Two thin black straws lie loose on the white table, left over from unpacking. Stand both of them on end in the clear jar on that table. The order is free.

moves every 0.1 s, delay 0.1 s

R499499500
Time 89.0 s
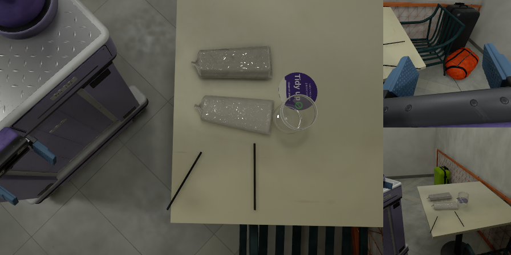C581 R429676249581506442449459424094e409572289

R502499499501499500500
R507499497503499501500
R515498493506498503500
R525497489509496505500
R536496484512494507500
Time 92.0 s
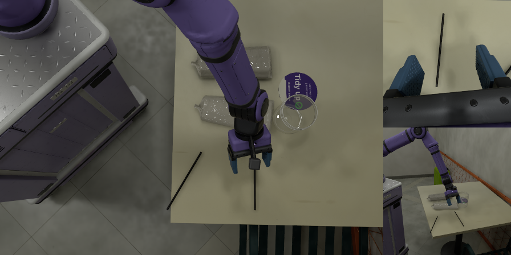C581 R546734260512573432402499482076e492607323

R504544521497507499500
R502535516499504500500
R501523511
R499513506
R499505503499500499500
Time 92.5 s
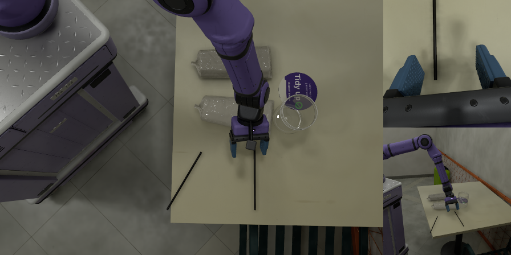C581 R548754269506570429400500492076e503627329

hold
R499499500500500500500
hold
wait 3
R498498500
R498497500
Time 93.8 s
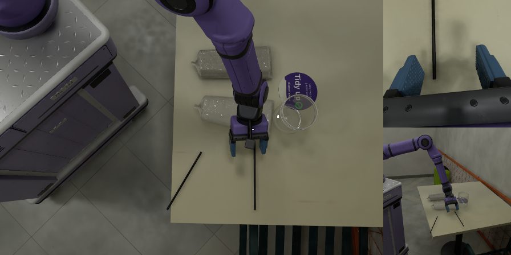C581 R548755270506569428400500492075e503628330

R501502497500500500496
R502502496
R502501496500500500497
R502501496
R501501497500500499496
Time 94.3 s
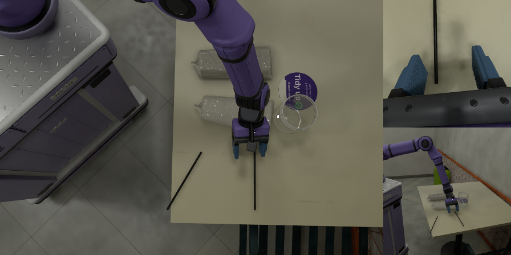C581 R549756268505569428400500492066e504630329

R501502497
R502502496500500500497
R502502496
R501502496500500500497
R501502497
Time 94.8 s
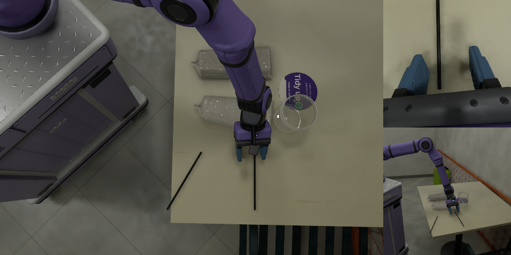C581 R551758266506569428400500492056e504632327

R501501496500500500496
R502501496
R501502497
R500503499
R499499500
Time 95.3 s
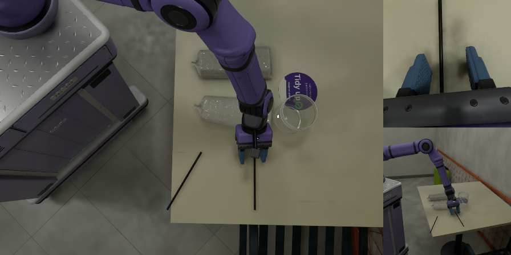C581 R552759264506569428400500492051e504635326

hold
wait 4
R499499500500500500460
R499499500500500500460
R499499500500500500460
R498499500500500500471
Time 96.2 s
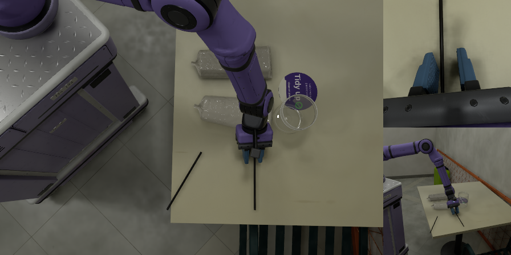C581 R552759264506569428400500492018e504635326

hold
hold
R499497500
R499491499
R499482499
R499472500
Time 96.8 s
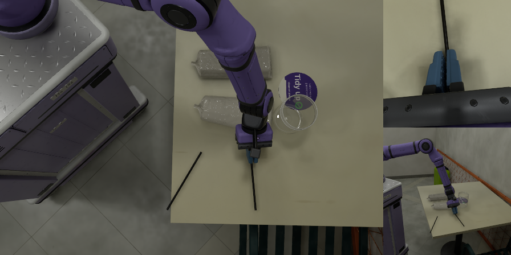C581 R552758264506569428400500492005e504633326

R499466500
R499469500
R499476500
R499487500
hold
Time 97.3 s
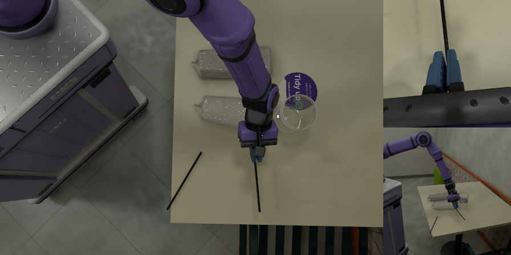C581 R552744264506569428400500492005e500621327

hold
R499498500
R499497500500499500500
R499494500500497502500
R499490500500495504500
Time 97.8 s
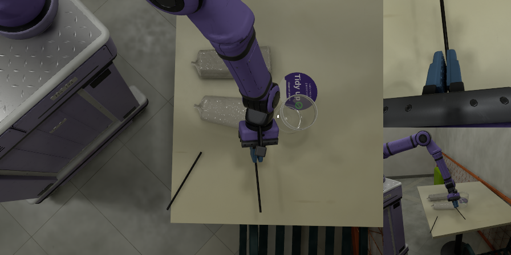C581 R552743264506569428400499491005e500620327

R499482501499490509500
R500475503498484514500
R501471505498478519500
R502468507497473523500
R502466508496471525500
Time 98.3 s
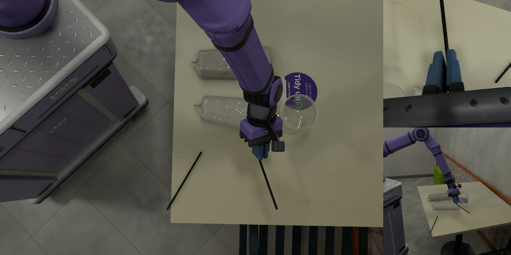C581 R552731266510569429411474463005e496612327

R503465510495470527500
R503465511494469527500
R504465513494469527500
R504465514494469527500
R504466515494469527500
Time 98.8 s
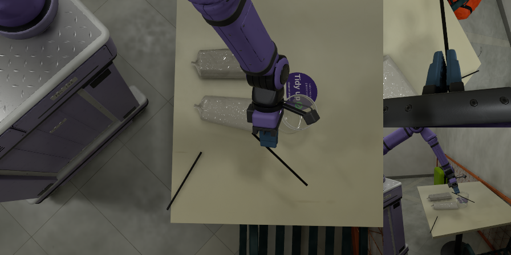C581 R555713272516568429467436431005e488598331

R505467515493469527500
R505468515492469527500
R505469516491469527500
R505471516491469527500e486484502
R506474516490468527500
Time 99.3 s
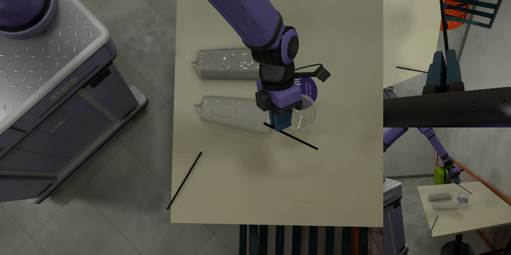C581 R558696281523568430542428444005e480586335

R506476515490468526500
R506479517490469526500
R506482516490471525500
R507487516490475521500
R508492516492480516500
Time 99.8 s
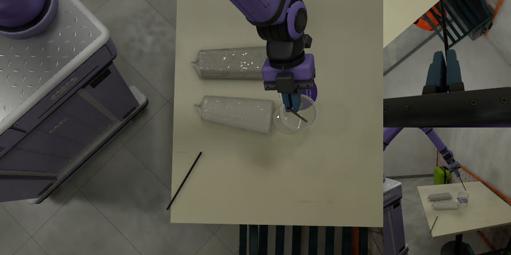C581 R562685289530567432590456496005e474580337

R508503514495488510500
R507515511498495505500
R507529507
R507538503
R506543501500499499500e524528497
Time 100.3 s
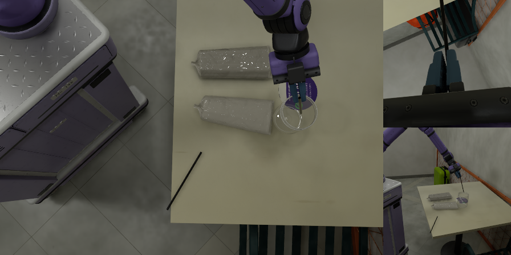C581 R567694295531567433594469512005e479584339

R505542501e523529496
R504536501
R504531501
R503527500
R502523500
